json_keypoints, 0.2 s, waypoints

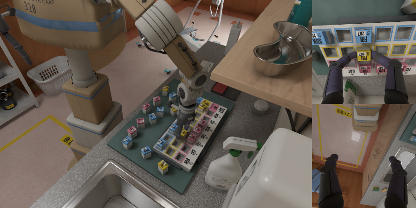R 284 -12 1274, 0 0 -100, 0 100 0, 126, tips 0 -74 146, 0 74 147. L 150 590 967, 0 0 -100, -97 24 0, 32, tips 0 24 146, 0 -24 147. Base. Camera 671 660 1640, -67 -25 -70, -35 94 1
{"right": {"points": [284.2, -11.7, 1394.1, 284.0, -85.1, 1274.3, 284.0, 61.0, 1273.9], "thumb": [0.0, -74.4, 146.1], "index": [0.0, 73.6, 146.7]}, "left": {"points": [150.0, 590.1, 1087.2, 124.8, 595.9, 967.2, 175.1, 583.3, 967.3], "thumb": [0.0, 24.5, 145.8], "index": [0.0, -24.0, 146.5]}, "base": [0.0, 0.0, 0.000]}

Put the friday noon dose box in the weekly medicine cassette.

{"right": {"points": [283.7, -11.9, 1394.2, 283.6, -85.3, 1274.4, 283.6, 60.8, 1274.0]}, "left": {"points": [150.2, 590.0, 1102.5, 121.8, 596.7, 982.5, 178.4, 582.5, 982.5], "thumb": [0.0, 27.9, 145.8], "index": [0.0, -27.5, 146.5]}}
